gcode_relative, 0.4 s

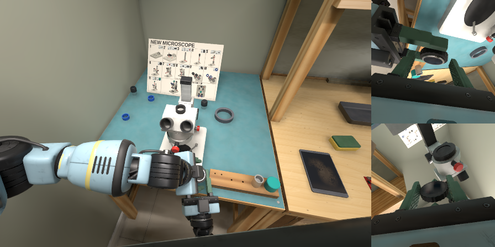R 402 -74 108, 92 -2 38, -4 99 15, 54. L 390 -77 125, 33 -47 -82, 92 -2 38, 71. Base. Head -6 47. Camera 135 -8 647, 68 -7 -73, -10 -99 0

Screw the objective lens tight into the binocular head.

T1 G91 G1 X-0.9 Y0.0 Z1.7 A-0.2 B0.5 C0.3 S45.2
T2 G91 G1 X-16.4 Y23.7 Z44.8 A1.2 B-0.3 C-0.3 S71.2
